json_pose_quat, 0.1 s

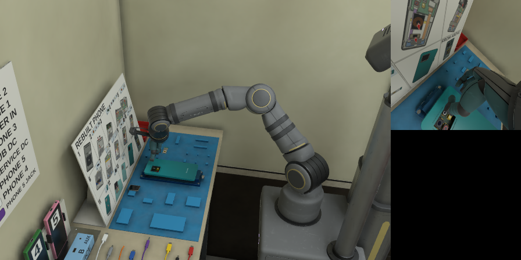R 560 -85 43, 11 26 -96, 3 -97 -26, 14, tips 14 21 90, 14 58 92, 5 37 62. Base. Camera 265 979 928, 12 -81 -57, -99 -16 3
{"arm": {"position": [0.560, -0.085, 0.043], "rotation": [0.132, -0.990, -0.006, -0.057], "gripper": 0.014, "thumb": [0.014, 0.021, 0.090], "index": [0.014, 0.058, 0.092], "middle": [0.005, 0.037, 0.062]}, "base": [0.000, 0.000, 0.000]}

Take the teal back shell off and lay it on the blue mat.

{"arm": {"position": [0.560, -0.085, 0.038], "rotation": [0.128, -0.990, -0.006, -0.059], "gripper": 0.013, "index": [0.014, 0.057, 0.092]}}
